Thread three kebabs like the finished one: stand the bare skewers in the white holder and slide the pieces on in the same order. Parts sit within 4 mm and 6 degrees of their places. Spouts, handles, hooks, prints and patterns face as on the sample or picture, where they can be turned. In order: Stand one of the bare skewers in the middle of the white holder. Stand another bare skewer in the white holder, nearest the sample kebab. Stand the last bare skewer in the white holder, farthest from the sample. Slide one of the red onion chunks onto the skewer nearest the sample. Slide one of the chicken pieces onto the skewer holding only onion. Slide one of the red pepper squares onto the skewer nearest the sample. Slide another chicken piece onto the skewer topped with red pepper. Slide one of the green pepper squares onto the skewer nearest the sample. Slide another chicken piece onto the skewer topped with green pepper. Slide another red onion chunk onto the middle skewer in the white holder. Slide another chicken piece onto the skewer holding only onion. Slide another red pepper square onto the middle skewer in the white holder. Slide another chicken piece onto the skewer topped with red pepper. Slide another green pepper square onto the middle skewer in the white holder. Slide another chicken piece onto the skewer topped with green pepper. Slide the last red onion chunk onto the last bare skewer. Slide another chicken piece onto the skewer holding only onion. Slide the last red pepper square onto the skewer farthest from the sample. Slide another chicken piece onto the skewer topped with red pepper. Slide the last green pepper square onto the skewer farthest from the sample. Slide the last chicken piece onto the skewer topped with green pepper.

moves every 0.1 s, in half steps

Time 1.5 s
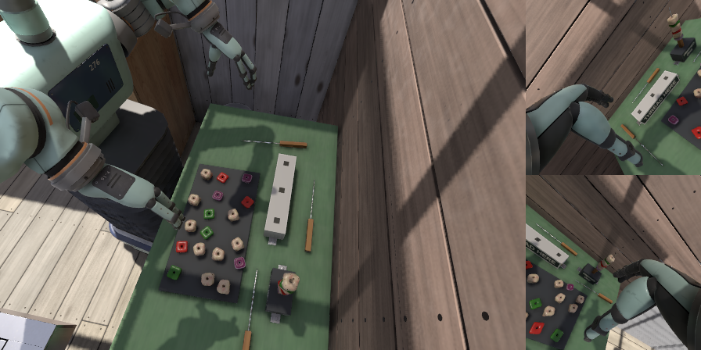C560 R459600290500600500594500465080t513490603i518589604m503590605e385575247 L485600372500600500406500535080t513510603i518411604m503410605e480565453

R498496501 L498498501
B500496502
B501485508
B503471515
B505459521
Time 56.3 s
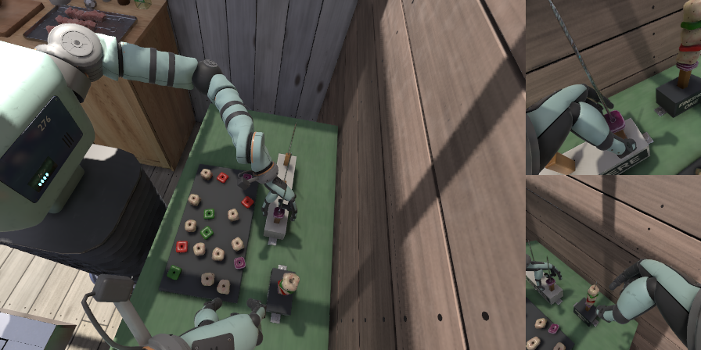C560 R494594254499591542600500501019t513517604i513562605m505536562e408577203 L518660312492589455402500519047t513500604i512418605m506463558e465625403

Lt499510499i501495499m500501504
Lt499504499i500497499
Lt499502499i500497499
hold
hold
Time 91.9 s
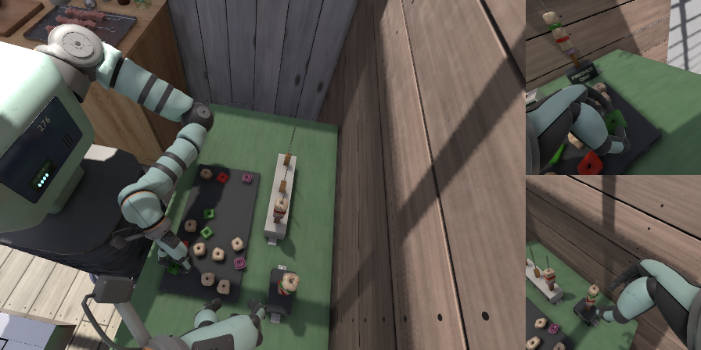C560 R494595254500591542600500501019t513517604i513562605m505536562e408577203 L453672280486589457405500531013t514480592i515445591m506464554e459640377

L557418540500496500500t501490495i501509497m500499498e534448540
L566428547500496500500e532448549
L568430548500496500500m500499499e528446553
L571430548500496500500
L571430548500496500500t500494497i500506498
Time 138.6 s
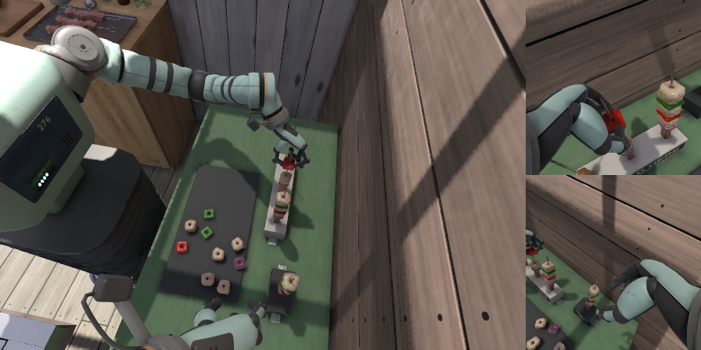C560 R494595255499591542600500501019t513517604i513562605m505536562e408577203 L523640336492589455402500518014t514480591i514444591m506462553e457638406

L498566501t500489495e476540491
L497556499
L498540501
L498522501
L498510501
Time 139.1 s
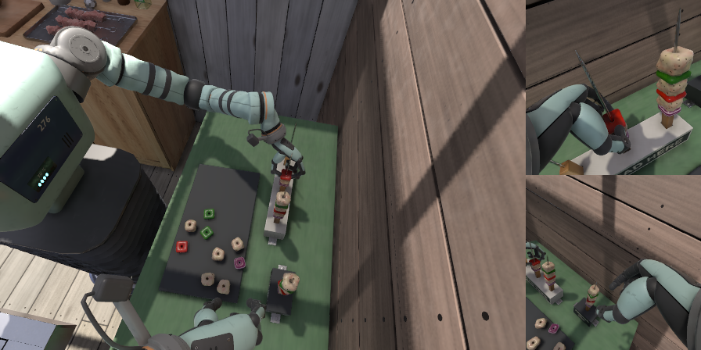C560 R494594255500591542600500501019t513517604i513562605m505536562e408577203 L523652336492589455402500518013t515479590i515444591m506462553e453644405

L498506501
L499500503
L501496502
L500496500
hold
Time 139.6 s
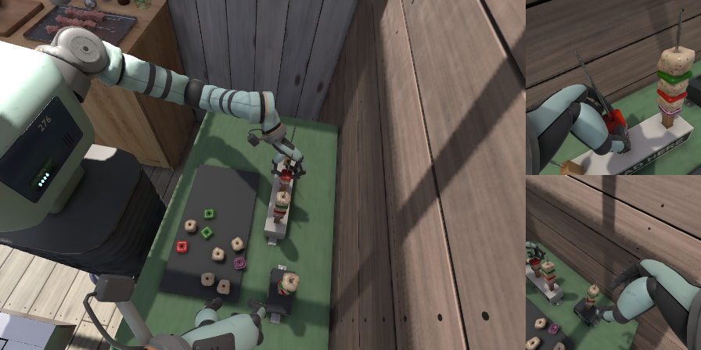C560 R495595255499591542600500501019t513517604i513562605m505536562e408577203 L523652336492589455402500518014t515479591i515444591m506462553e453644405

hold
Lt499491497i501509498
Lt501495503i500503506m500500501
Lt500506512i498487514m500501504
Lt496522513i497475512m500502506
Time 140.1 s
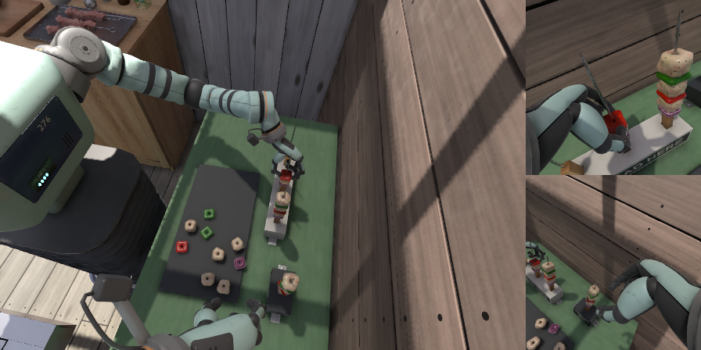C560 R494594255500591542600500501019t513517604i513562605m505536562e408577203 L523651336492589455402500518016t515480596i514440600m506463554e453644406

Lt497529508i499471504m500500505
Lt500522501m500500505
Lt501511499m500500505
Lt500505499
Lt499503499m499500503
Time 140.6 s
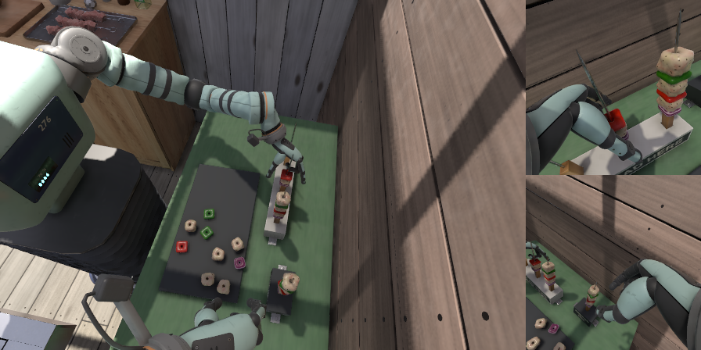C560 R494594255500591542600500501019t513517604i513562605m505536562e408577203 L523652336492589455402500518059t513509604i513412604m506464562e453644406

hold
L498498501
hold
L498494504t500493501i500508501m500499500
L495478515506500499500t500487502i500513502
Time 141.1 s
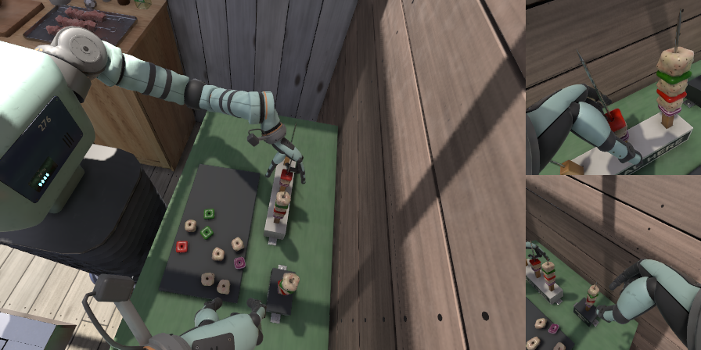C560 R494595255499591542600500501019t513517604i513562605m505536562e408577203 L523651336492589455402500518057t513509603i513414604m505463563e453644406

L486458527511500498500t500484501i500516501m500500499
L462452534511500498500t500487500i500513500
L438456537509498499500t500490500i500509500
L417474529503498501500t500495500
L405494513498498501500t500497500i500503500
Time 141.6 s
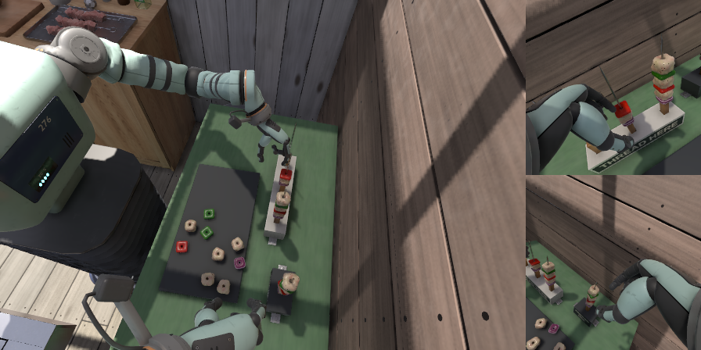C560 R494595255499591542600500501019t513517604i513562605m505536562e408577203 L511642344494592462401500517030t513490605i513432605m505463562e451640416

L411514484497498502500t501491499i501508499m501500498e469528511
L425530454497496502500t500501500i500501500m501500500
L444540434497496502500t500501500i500498500
L456546424497498502500t500502500m500500501
L461546421497498502500
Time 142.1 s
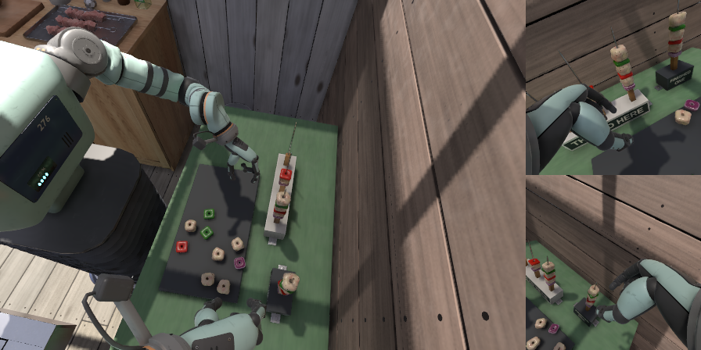C560 R494595254499591542600500501019t513517604i513562605m505536562e408577203 L493651331494591459401500514027t513488604i513434605m506463562e446649411

L461546421496498500500
L461546421496498500500
L462546422497496499500
L462544422497496499500
L465542426496498500500
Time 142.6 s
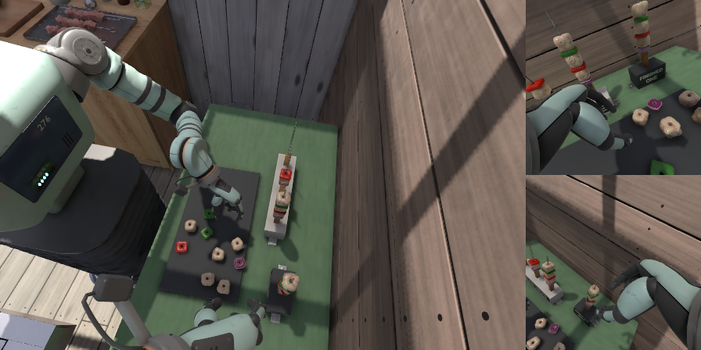C560 R494595254499591542600500501019t513517604i513562605m505536562e408577203 L483664309496590456401500510027t513488604i513433605m505463562e442659394

L471534440
L480524459498498501500
L489512481
hold
L499496503
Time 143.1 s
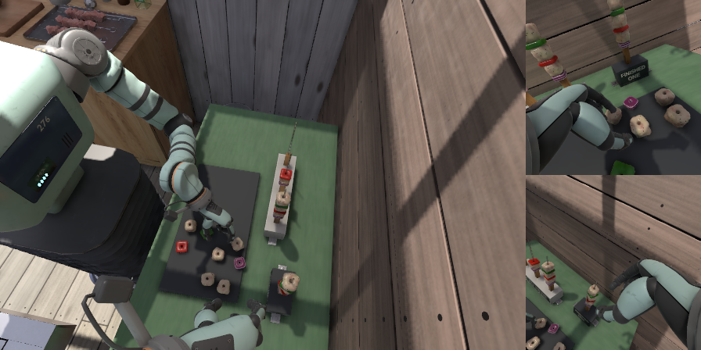C560 R494595254499591542600500501019t513517604i513562605m505536562e408577203 L479670298495589455400500509027t513488604i513433605m505463562e439661387

L499496503
hold
hold
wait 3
L497508488499504498500
L496520474499510498500
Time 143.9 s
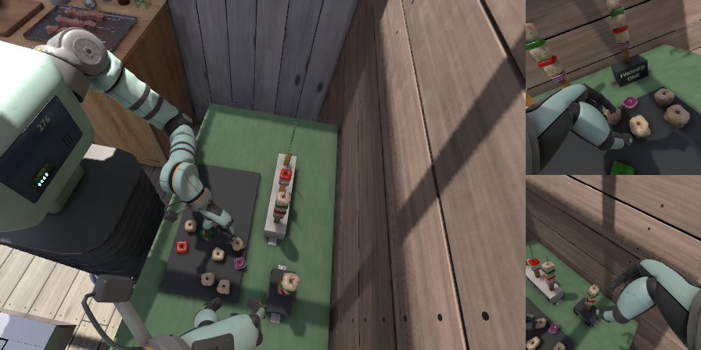C560 R494595254500591542600500501019t513517604i513562605m505536562e408577203 L479671297495589455401500511027t513488604i513433605m505463562e439661387

L496524470500510500500
L496526474500508500500t500497500i500503500
L497528483t500494500i500505500
L497526495
L497514499t500496500i500505500
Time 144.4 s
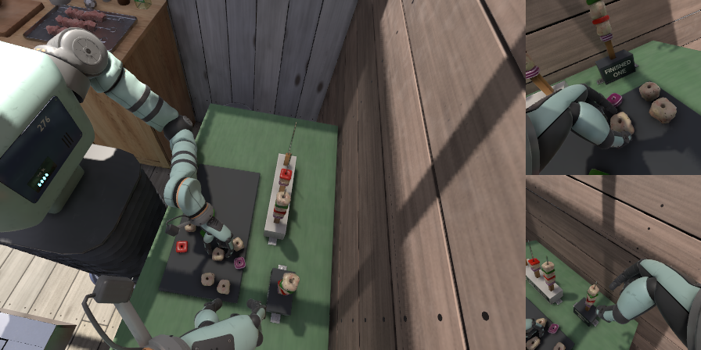C560 R494595254499591542600500501019t513517604i513562605m505536562e408577203 L478679291493589455401500516020t513484604i513437605m505463562e439661384

Lt500496500i500504500
Li500504500
Lt500496500i500504500
Lt500494499i501506499m500500499
Lt501487497i502513497m500500497
Lt501481494i502519494
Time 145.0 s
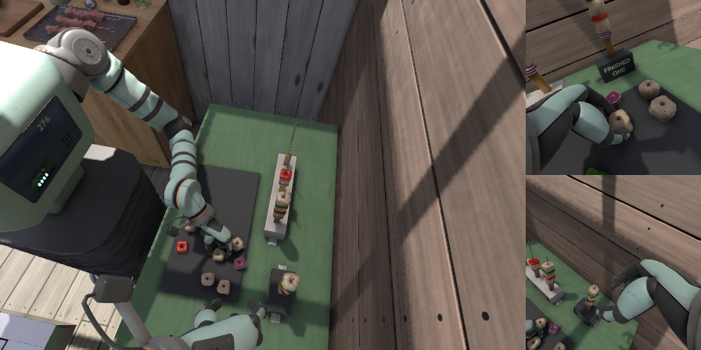C560 R494595254499591542600500501019t513517604i513562605m505536562e408577203 L478680291493589455401500516015t513480604i513442605m505463561e439661384

Lm500500497
L499492503t502480494i503520493m500500497
L499472503e513492499
L501448506m500500497
L511426522500502500500
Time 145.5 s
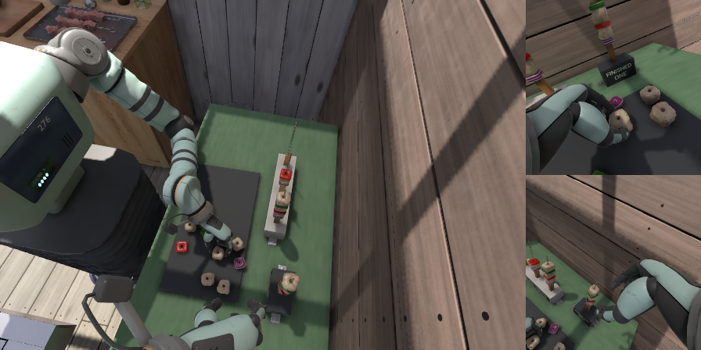C560 R494595254499591542600500501019t513517604i513562605m505536562e408577203 L479675291493589455401500516013t513479604i514443605m506463557e441660384

L522414536
L533418550i501519494m500500498
L539426561e534470533
L542430566e534466540
L542430566m500499499e533464539
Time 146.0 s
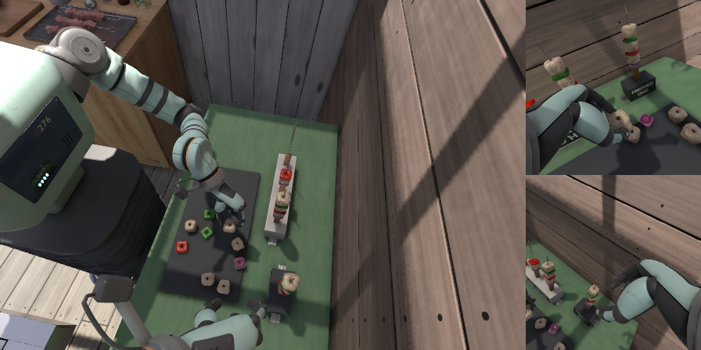C560 R494595254499591542600500501019t513517604i513562605m505536562e408577203 L488654305492589455402500517013t513479604i512443605m506463554e449653391

L541430564
L541430564
L542430566
L542432566
L541430564
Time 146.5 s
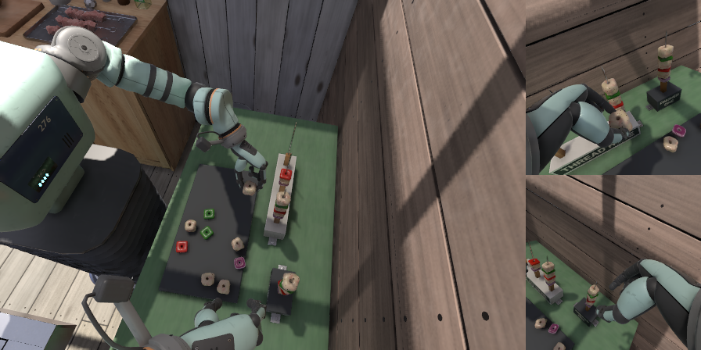C560 R494595254500591542600500501019t513517604i513562605m505536562e408577203 L500636323492589455402500517013t513479604i512443605m506462553e456642402

L541430564500502500500
L542430566
L544434562e515456521
L557444548e517464501
L567460530
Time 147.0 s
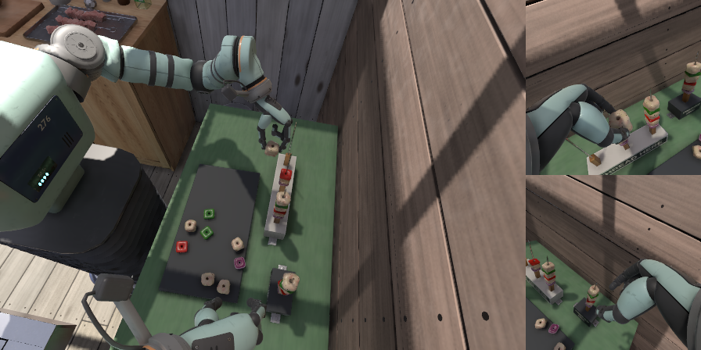C560 R494594255500591542600500501019t513517604i513562605m505536562e408577203 L513618339491589455402500518013t513479604i512443605m506462553e461629408

L560486506
L545504489
L523506488
hold
hold
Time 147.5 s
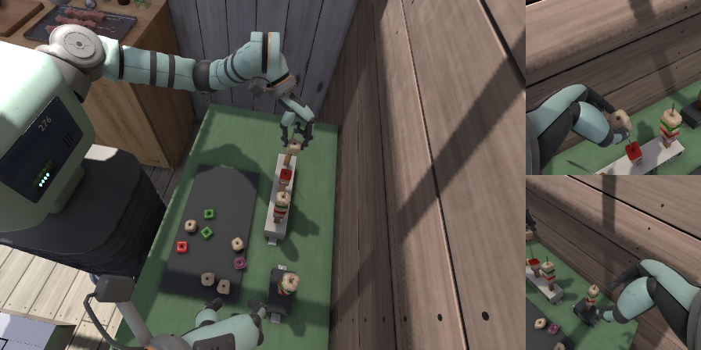C560 R495595254499591542600500501019t513517604i513562605m505536562e408577203 L523617339491589455402499518013t513479604i512443605m506462553e464626404

L497498502
hold
L497502499
L496508498
L497514499
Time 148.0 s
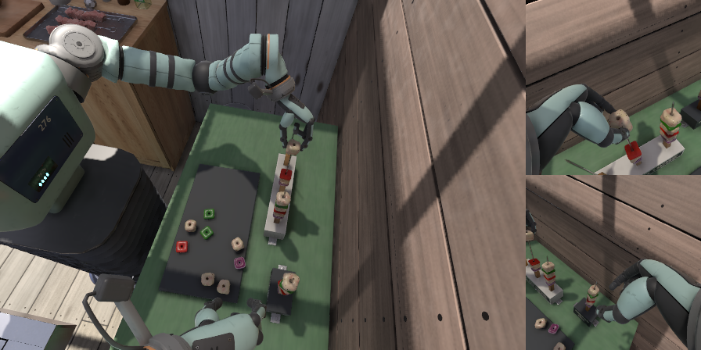C560 R494595255499591542600500501019t513517604i513562605m505536562e408577203 L523619338491589455402500518013t513479604i512443605m506462553e464627404

L497520502
L497524502
L498530501
L498546501
L498560501e478544495
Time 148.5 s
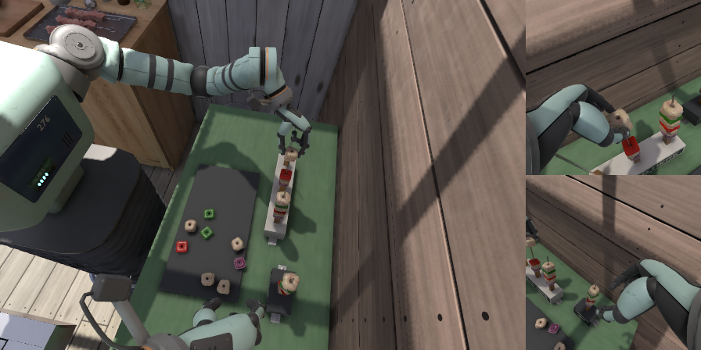C560 R494594255500591542600500501019t513517604i513562605m505536562e408577203 L523626338492589455402500518013t514478604i512443605m506462553e461632404

L498568501500500500500
L498570501t499481495m500500499
L498564501
L498556501
L498542501
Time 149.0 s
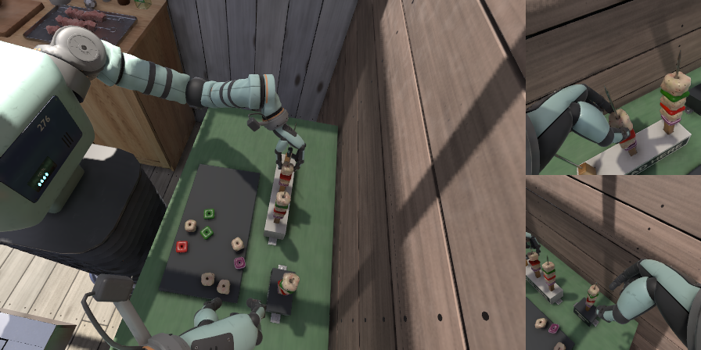C560 R494595255500591542600500501019t513517604i513562605m505536562e408577203 L523643338492589455402500518013t514479604i512443605m506462552e455642404

L498528501
L498516501
hold
hold
hold
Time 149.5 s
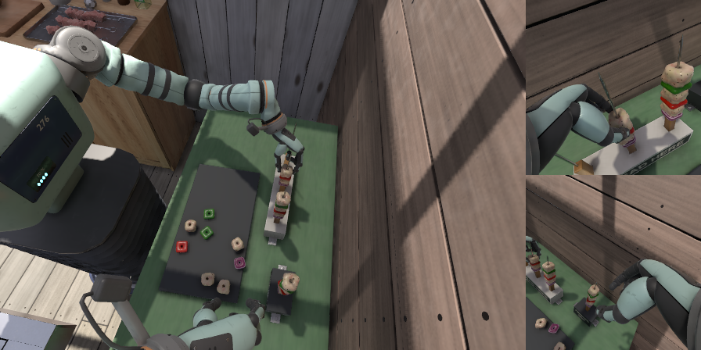C560 R494594254500591542600500501019t513517604i513562605m505536562e408577203 L523645339492589455402500518013t514478604i513443605m506462552e454644404

Lt499483495i503516495
Lt498492499i501505500m500500502
Lt498508502i500488503m500501505
Lt499523501i499473500
Lt500528500i500472498m500500505
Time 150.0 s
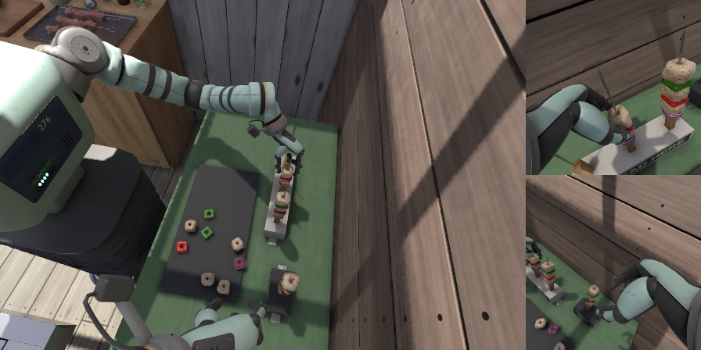C560 R495595255499591542600500501019t513517604i513562605m505536562e408577203 L523647338492589455402500518026t512486606i513431608m506463556e454644404

Lt501521498i500480496m500500505
Lt501514497m500500505
Lt500507498
hold
hold
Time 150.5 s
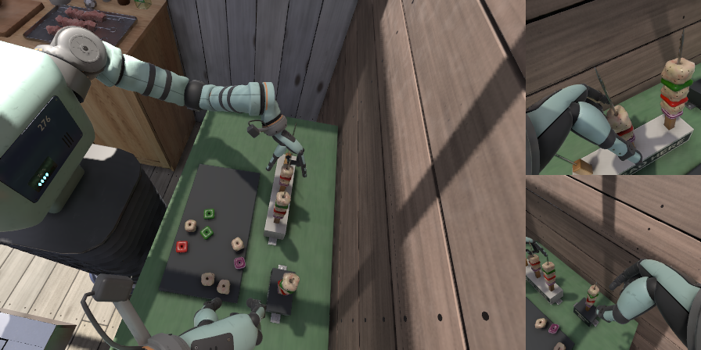C560 R494594255500591542600500501019t513517604i513562605m505536562e408577203 L523647338492589455402500518060t513510603i513411604m506463562e454644404

L495474515506500499500t500498501i500507502
L484452531511500498500t500493501i500513496
L455450539511498498500t500490498i500516490
L428460539508494498500t500489494i500512487e485496544
L405482529502492499500i500509491e470514546
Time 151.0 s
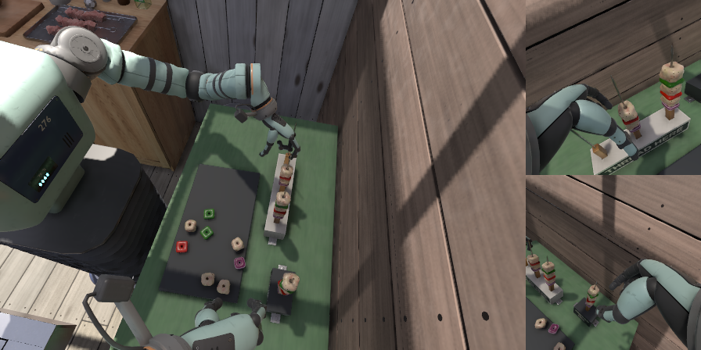C560 R494595255499591542600500501019t513517604i513562605m505536562e408577203 L514638346494592462401501516042t512501602i513429595m506463562e453641412

L397504515498490501500i500503496e460524543
L404530495497490502500t501499490i500503499e456536524
L414552477497490502500t499498488e454548505
L423566462495490503500t500493492i500501500e451556488
L430572458495490503500t500498501i500504499m500500499e447558478
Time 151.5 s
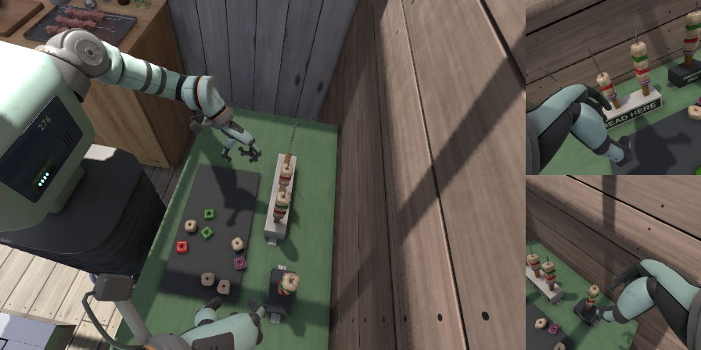C560 R494595255499591542600500501019t513517604i513562605m505536562e408577203 L490648343498591458400501506030t513491593i513434592m506463562e440652417

L432574457497490502500t500501500i500500499m499500500e442558474
L435574458498492501500t500497497i500499500
L435572458496492500500t500497498i500503500m500500499
L436570459496490500500t500492498i501508498m500500497
L447556466498492501500t500499498i500499500m501500500
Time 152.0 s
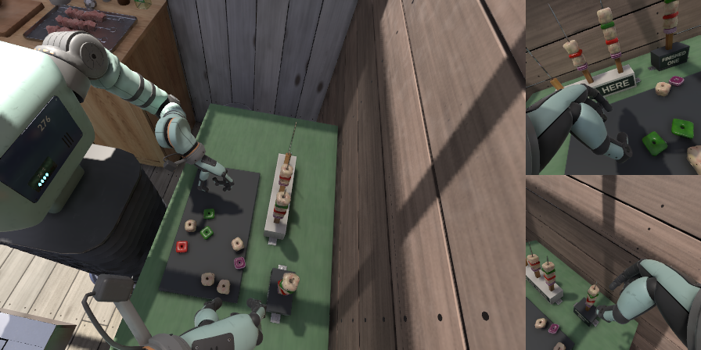C560 R494595255499591542600500501019t513517604i513562605m505536562e408577203 L473668330502589455400500496024t513487592i514438591m505463561e423666410

L462540476498496501500m500500501
L479522489498498501500m500500502
L493504497t500501500
hold
hold
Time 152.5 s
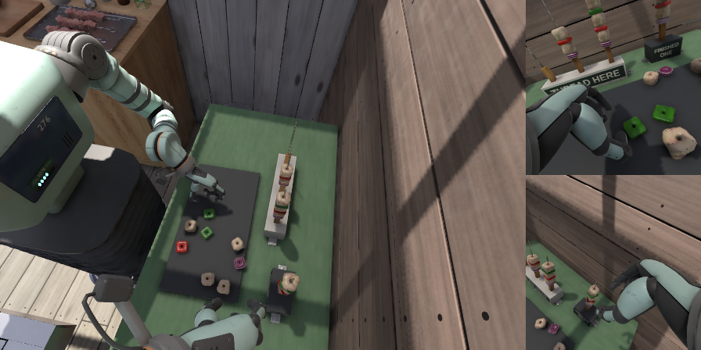C560 R494595254499591542600500501019t513517604i513562605m505536562e408577203 L468674327502589455400500494026t513487591i513434591m505463562e418669408

hold
L499512487500498500500
L501526474
L500530472499498498500e504502488
L498532478t500497500i500503500e505500492
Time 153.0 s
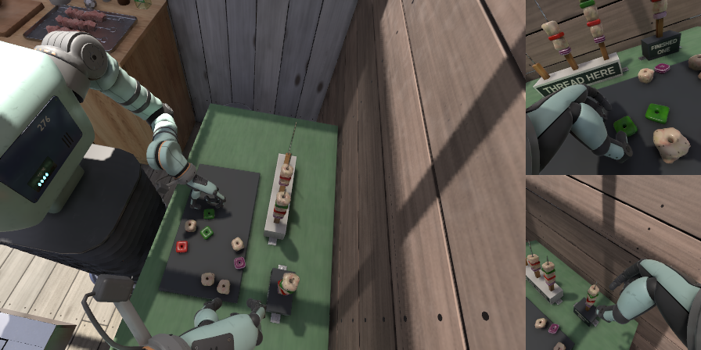C560 R494595254499591542600500501019t513517604i513562605m505536562e408577203 L468679322503589454400500493026t513487591i513434591m505463562e418669405

L499532487t501495500i501505500e501500497
L500526496e499498503
L498514501500500500500i501505500
Li500505500
Lt500499500i500505501
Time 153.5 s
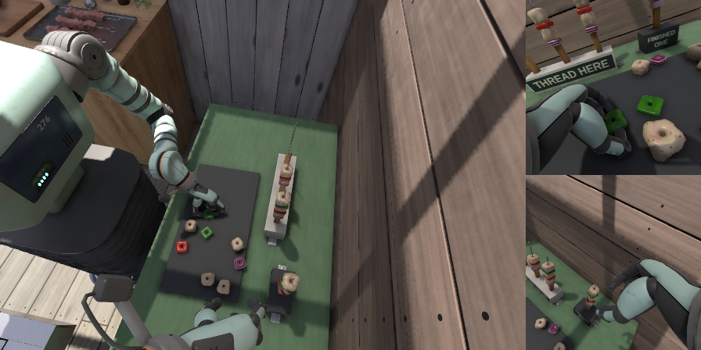C560 R494595254500591542600500501019t513517604i513562605m505536562e408577203 L468685320504589455400500493018t514483591i514441591m505463562e418669405

Lt500501500i500501500
Lt500497499i501503499m500500498
Lt500493498i501506497m500500497
Lt500492498i501507497
Lt500491497i501510496m500500497
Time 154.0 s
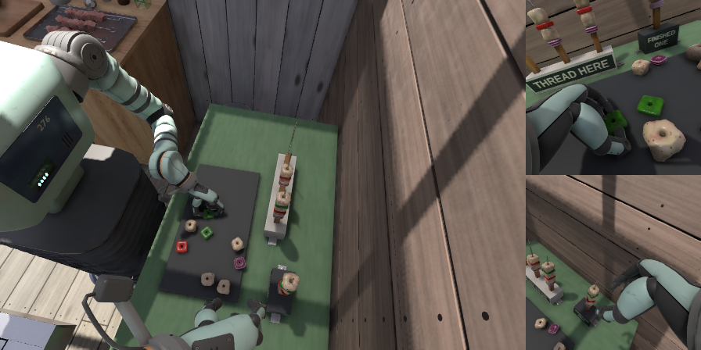C560 R494595254499591542600500501019t513517604i513562605m505536562e408577203 L468685320504589455400500493015t514481590i514443591m505463560e418669405

Lt501490497
Lm500500497
L498494501
L501472502500502500500m500500497
L505444504500504500500
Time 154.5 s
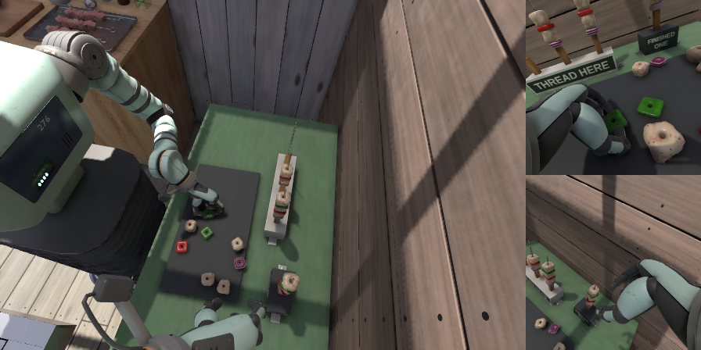C560 R494595254499591542600500501019t513517604i513562605m505536562e408577203 L468683320503589454400500493014t514480591i514444591m505463556e418669405

L518422510500506500500e533492485
L534412517500508500500m500499498e548482487
L548412525500508500500e558474491
L558416530500508500500e562468498
L562418533500508500500e565462503
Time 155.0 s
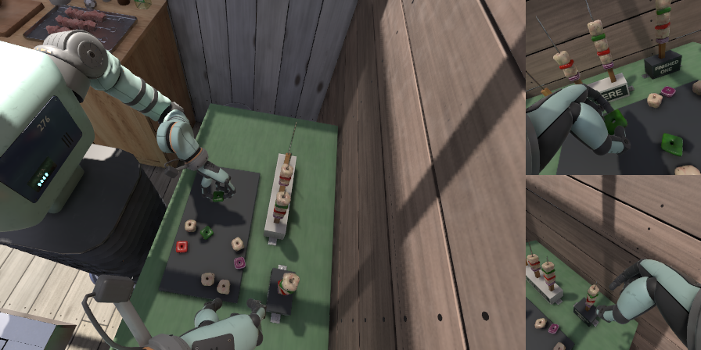C560 R494595254499591542600500501019t513517604i513562605m505536562e408577203 L479661325500589454400500500014t514480591i514444591m505462553e431664402

L562418533500508500500
L561418531500508500500
L562418530499508498500
L562418530499508498500
L561420531500508500500
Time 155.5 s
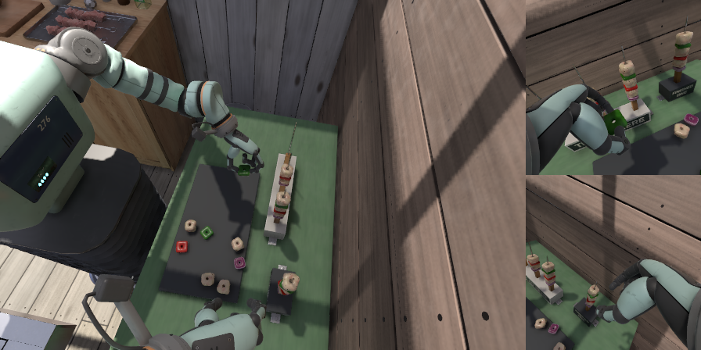C560 R494595254500591542600500501019t513517604i513562605m505536562e408577203 L497639333496589454400500508014t514480591i514444591m505462553e448650404

L561420531500506500500
L562420530499506498500
L572434519501508497500e540450481
L579454506499508498500i502510497e534460463
L567482490499506498500e523476461
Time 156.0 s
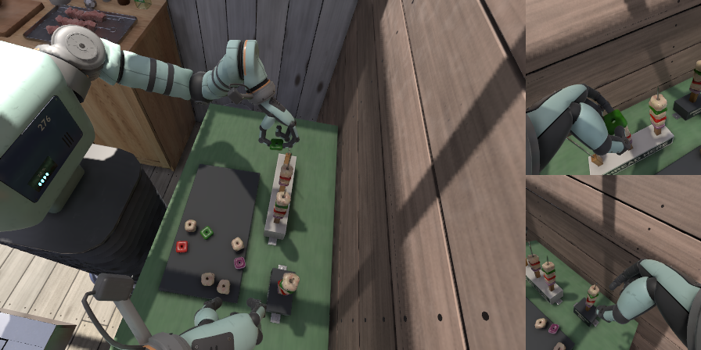C560 R494595255500591542600500501019t513517604i513562605m505536562e408577203 L516621339492589455401499516014t514480591i514443591m505462553e461634402

L550504482501504497500e513490464
L526508489502502499500t500490496
L505502497
hold
L497500502499500498500
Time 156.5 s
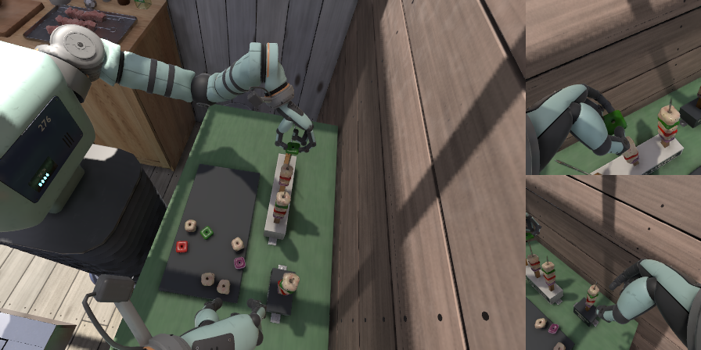C560 R494595255499591542600500501019t513517604i513562605m505536562e408577203 L523622337491589456402500518014t513480591i515444592m505462553e463632398

hold
L498498501t502492496i501508497
Lt501496497i500505498m500500499
L497502499
L497506499
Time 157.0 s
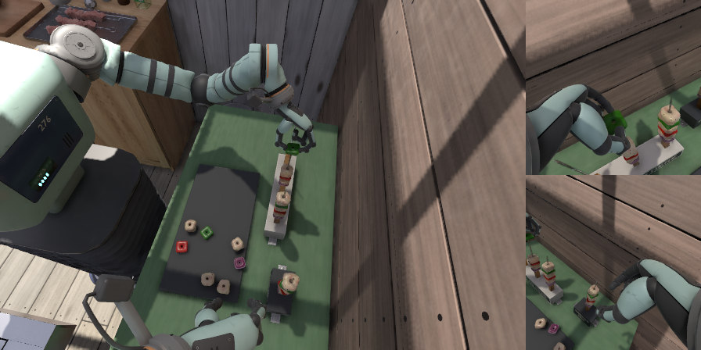C560 R494595254499591542600500501019t513517604i513562605m505536562e408577203 L523622337492589455402500518015t514480591i515443592m505462552e462633398

L497514499
L497520499
L497524499
L498530501
L498546501t500495497i501507498
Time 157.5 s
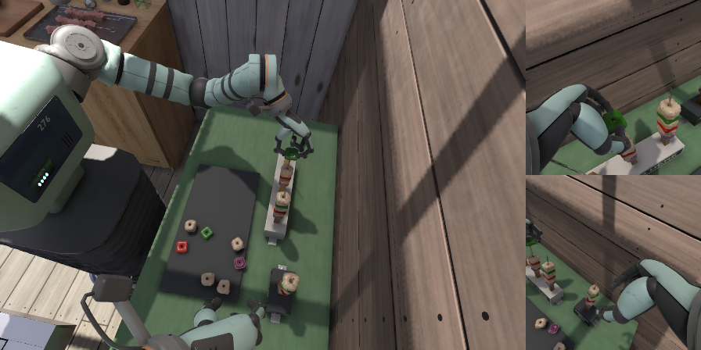C560 R494594254500591542600500501019t513517604i513562605m505536562e408577203 L523628336492589455402500519014t515480591i514443591m505462552e460637398

L498560501t500493497i501508498
L500562500t499492497i501509498
L500556500t499491496i501510497
L498542501t500490496i502511496
L498528501t500489495e487518494
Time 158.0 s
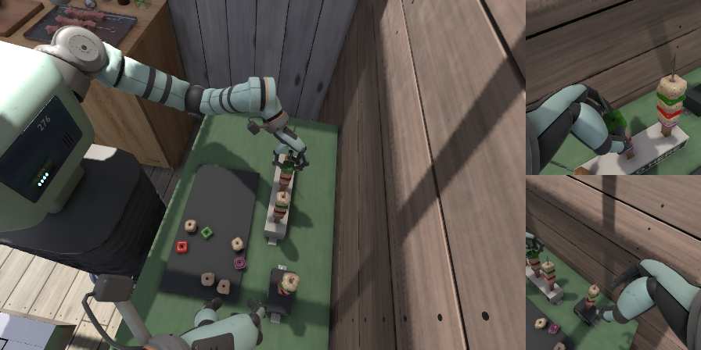C560 R494595255499591542600500501019t513517604i513562605m505536562e408577203 L523642336492589455402500519014t515480591i514444591m505462552e455644398

L498514501e493512492
hold
L498500501
L499496503
L499494503
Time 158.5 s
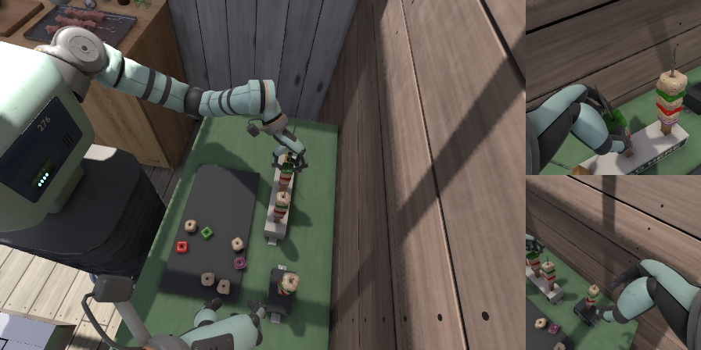C560 R494595254499591542600500501019t513517604i513562605m505536562e408577203 L523643336492589455402500519014t515480591i515444591m505462552e454645398

hold
hold
Lt499493496i501508498
Lt499496497i500505499
hold
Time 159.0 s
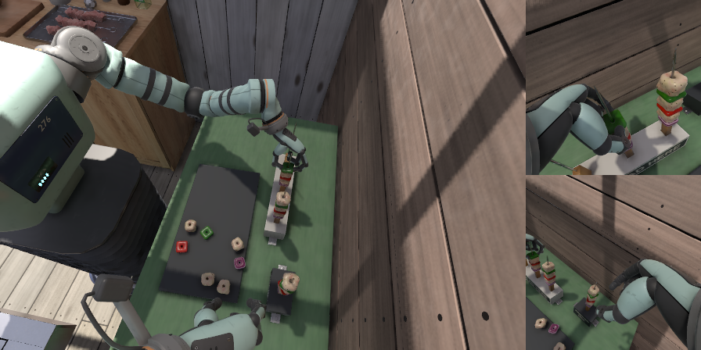C560 R494594254500591542600500501019t513517604i513562605m505536562e408577203 L523643336492589455402500518014t514480591i514444591m505462552e454645398

Lt499497500i500504501
Lt501500505i499497508m500500502
Lt500509511i498483513m500501505
Lt498522512i498474510m500502506
Lt500528507i500477504m500500505
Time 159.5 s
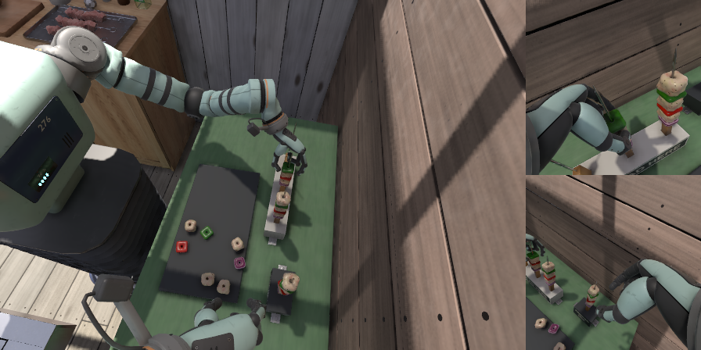C560 R494595255499591542600500501019t513517604i513562605m505536562e408577203 L523643336492589455402500518031t514489602i512426605m505463556e454645398

Lt500520502m500500505
Lt500510499m500500504
Lt499504499i501496499m500500502
Li500497499m500500503
hold
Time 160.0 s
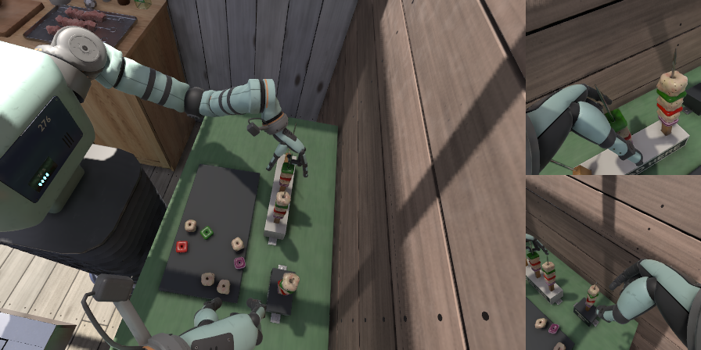C560 R494595255500591542600500501019t513517604i513562605m505536562e408577203 L523643336492589455402500518060t513510603i513412604m505464562e454645398

Li500499500
Lt500499500i500503501
L495482510504500500500t500494501i500513502m500500499
L489460525511500498500t500488501i500516501
L468450536511500498500t500485501i500513501
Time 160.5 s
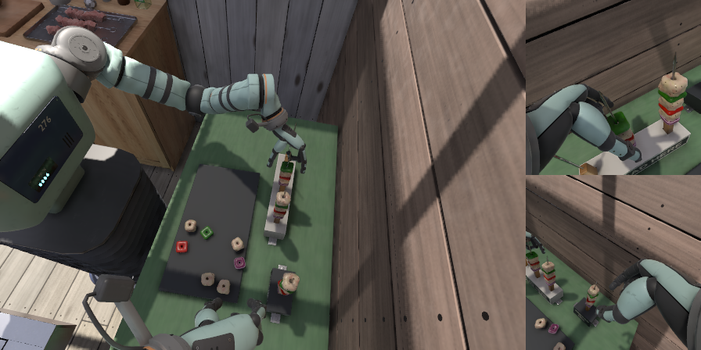C560 R494595254499591542600500501019t513517604i513562605m505536562e408577203 L522639339492591459402500518048t513504604i513423605m505464563e456643399

L437454538508500498500t500487500i500511500
L413472529t500489500i500505500
L400494516498500501500t500494500i500504500e470520539
L406518487t499500500i500501500e467534515
L419538458498500504500t500495500i501507500m500500499e469540491
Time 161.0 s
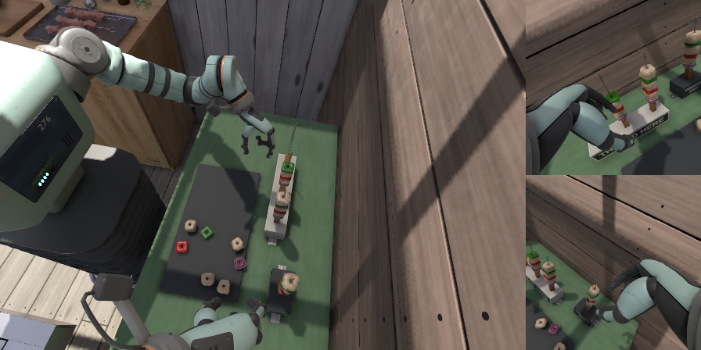C560 R494594255500591542600500501019t513517604i513562605m505536562e408577203 L501635343494592461402501518029t513490605i513433606m505464562e450646409

L432552438498500504500t500498500i500501500m500499500e469546472
L441558433497500502500t500495499i500505499e466548462
L440560438497500502500t499500500i500498500m500500501e459550464
L434560444497500502500t500501500i500498500
L427560456496500500500
